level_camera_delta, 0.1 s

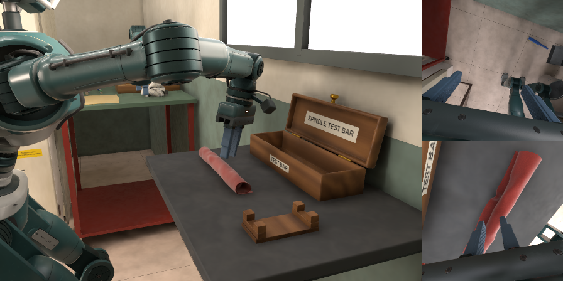R 41 274 816, -20 98 -7, -51 -16 -84, 27. L -271 205 1387, 0 100 0, 39 0 -92, 110. Base. Camera 328, 0 29 96, 100 1 0

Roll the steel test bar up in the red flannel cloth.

R466495488 L500500500 B500500500
